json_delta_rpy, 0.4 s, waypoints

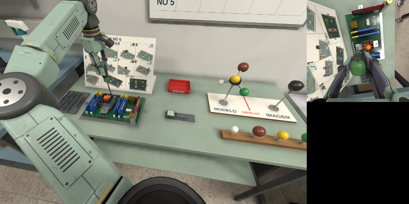R 727 321 201, 0 0 -100, -98 21 0, 32. Base. Head 9 46. Camera 236 12 529, 69 10 -72, 15 -99 0

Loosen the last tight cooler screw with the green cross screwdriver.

{"arm": {"position": {"x": 0.8, "y": 0.1, "z": -8.8}, "rotation": {"roll": -0.1, "pitch": 0.0, "yaw": -13.9}, "grip": 0.19}, "base": {"forward": 0.0, "left": 0.2, "turn_left": 0.0}}
